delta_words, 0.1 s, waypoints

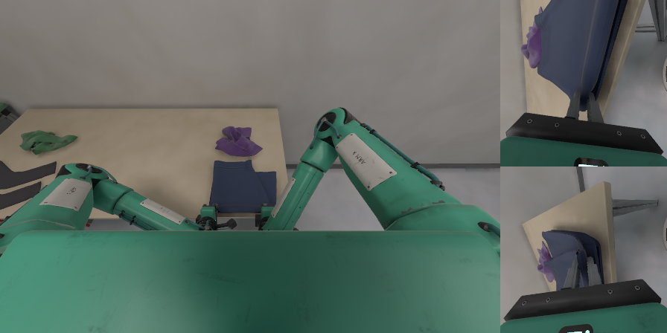R 64 690 228, 0 71 71, 0 71 -71, 15. L -147 687 227, 1 71 71, 0 71 -71, 14. Base. Head 0 57. Camera 1548, 0 84 54, 100 0 0

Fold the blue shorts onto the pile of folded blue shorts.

R up 5 near 2 tipaway 0 open 13 L up 6 near 2 tipnear 1 open 14 B500499500 E500500
